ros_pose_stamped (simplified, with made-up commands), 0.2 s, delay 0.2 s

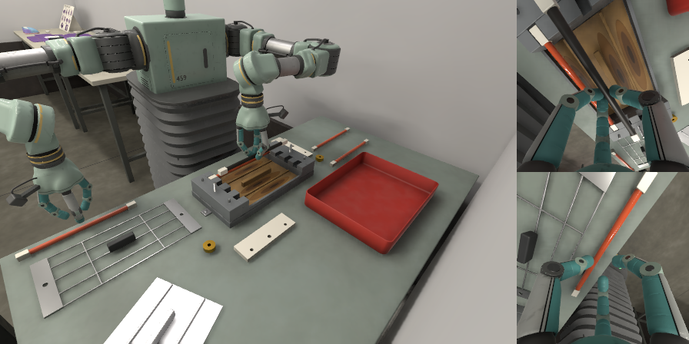R 325 -453 54, 0 0 -100, -99 -11 0, 32, tips 0 -24 147, 21 12 147, -21 12 146. L 422 17 106, 7 1 -100, 99 9 7, 5, tips 0 19 146, 6 -4 146, -5 -4 146. Base. Camera 963 -407 525, -63 52 -58, 62 79 3
right_pose: {position: {x: 0.3248, y: -0.4531, z: 0.0539}, orientation: {x: -0.744, y: 0.668, z: 0.001, w: 0.002}}
right_gripper: {position: 0.0323}
right_thumb: {thumb_x: 0.0000, thumb_y: -0.0242, thumb_z: 0.1467}
right_index: {index_x: 0.0208, index_y: 0.0122, index_z: 0.1467}
right_middle: {middle_x: -0.0207, middle_y: 0.0124, middle_z: 0.1462}
left_pose: {position: {x: 0.4220, y: 0.0171, z: 0.1060}, orientation: {x: 0.673, y: 0.739, z: 0.024, w: 0.022}}
left_gripper: {position: 0.0054}
left_thumb: {thumb_x: 0.0000, thumb_y: 0.0190, thumb_z: 0.1460}
left_index: {index_x: 0.0057, index_y: -0.0036, index_z: 0.1459}
left_middle: {middle_x: -0.0052, middle_y: -0.0037, middle_z: 0.1455}
base: {forward: 0.0000, left: 0.0000, turn_left: 0.000}

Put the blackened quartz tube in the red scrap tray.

right_pose: {position: {x: 0.3249, y: -0.4532, z: 0.0544}, orientation: {x: -0.745, y: 0.668, z: 0.001, w: 0.002}}
right_gripper: {position: 0.0332}
right_thumb: {thumb_x: 0.0000, thumb_y: -0.0246, thumb_z: 0.1472}
right_index: {index_x: 0.0212, index_y: 0.0123, index_z: 0.1468}
right_middle: {middle_x: -0.0209, middle_y: 0.0124, middle_z: 0.1462}
left_pose: {position: {x: 0.4828, y: 0.0783, z: 0.1170}, orientation: {x: 0.672, y: 0.740, z: 0.019, w: 0.021}}
left_gripper: {position: 0.0062}
left_thumb: {thumb_x: 0.0000, thumb_y: 0.0034, thumb_z: 0.1384}
left_index: {index_x: -0.0129, index_y: 0.0071, index_z: 0.1323}
left_middle: {middle_x: 0.0134, middle_y: 0.0071, middle_z: 0.1320}
base: {forward: 0.0001, left: -0.0001, turn_left: 0.000}
